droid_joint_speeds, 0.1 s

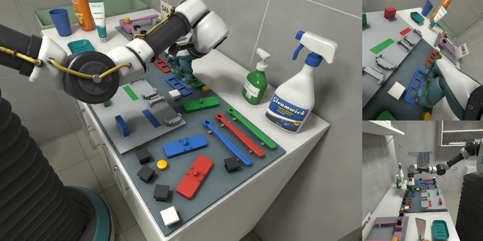R joints 36 34 65 64 -95 -72, 513 -405 45, 0 0 -100, 43 90 0, 28, tips 16 17 106, 16 76 108, 6 44 74, -10 40 66, -21 39 60. Torso joints 449. Base. Camera -46 -690 485, 63 30 -71, 47 -88 4

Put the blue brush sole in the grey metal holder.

[0.05, -0.07, -0.18, -0.09, 0.07, -0.13, 0.71, 0.000, 0.000, 0.000, 0.000, 0.000, 0.000, 0.000, 0.000, 0.000, 0.000, 0.000, 0.000, 0.000, 0.000, 0.000, 0.000, 0.000, 0.000, 0.00]
